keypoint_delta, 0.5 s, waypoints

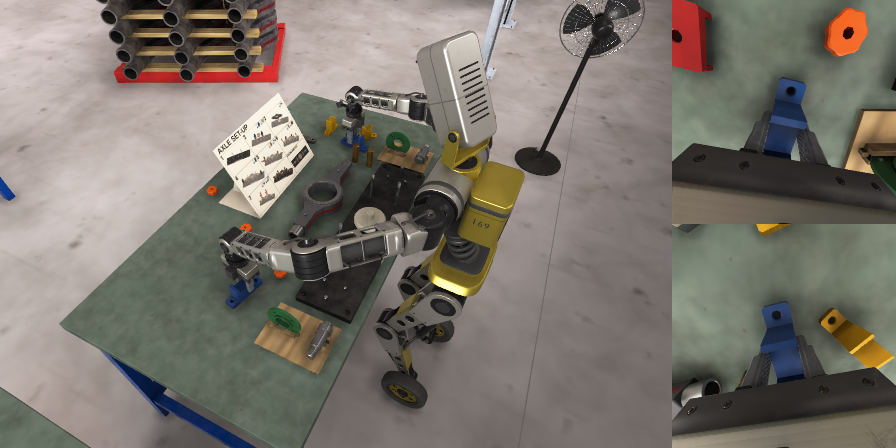R 80 1070 1490, 0 100 0, 55 0 84, 36. L -276 1071 726, 0 100 -1, 78 -1 -62, 36. Base. Camera 1933, 0 74 68, 100 -1 0

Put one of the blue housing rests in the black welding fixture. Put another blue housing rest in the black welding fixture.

R511396447506499509494499493 L564418533478501496518501505 B500500500
